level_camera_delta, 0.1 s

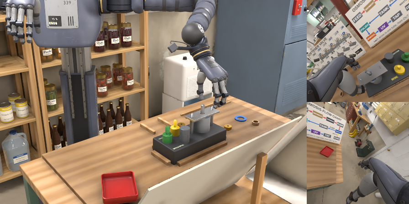R -340 221 991, 0 100 0, 4 0 -100, 96, tips 15 -12 123, 21 106 124, 4 106 125, -13 107 122, -28 104 102. L 181 446 1044, 1 100 0, -61 0 79, 56, tips 15 -12 124, 24 -82 126, 6 -83 125, -10 -40 66, -21 -39 59. Base. Camera 1445, 0 40 92, 100 0 0

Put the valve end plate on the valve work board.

R500500500t500500500 L500511500500500500499t500500500i500500500m500500500r500500500l501500499 B500500500
